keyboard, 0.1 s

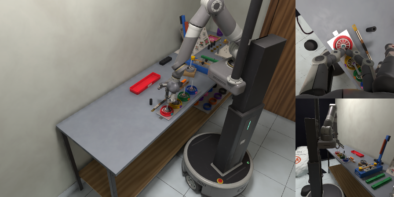R 140 1023 1263, -21 98 3, -27 -9 96, 0, tips 0 -11 174, 30 118 162, 0 12 177, -30 122 160. Base. Camera 1949, 0 62 78, 100 0 0

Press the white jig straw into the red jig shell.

> r3 middle 0 1 1
